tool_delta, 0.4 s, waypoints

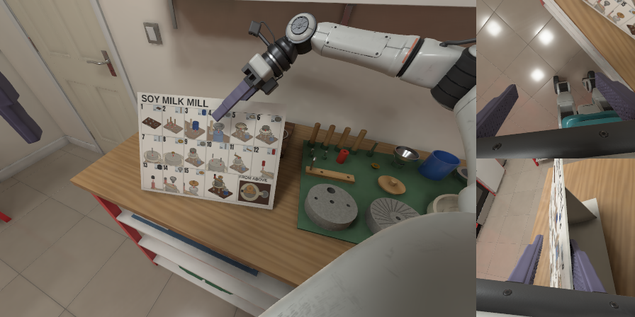R -45 261 448, -71 69 -14, 29 47 83, 41. L -298 122 144, 0 100 0, 87 0 50, 128. Base. Head -30 43. Camera 495, 0 68 73, 100 0 0

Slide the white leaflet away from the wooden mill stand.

R508500505500500500499 L500500499 B500500500
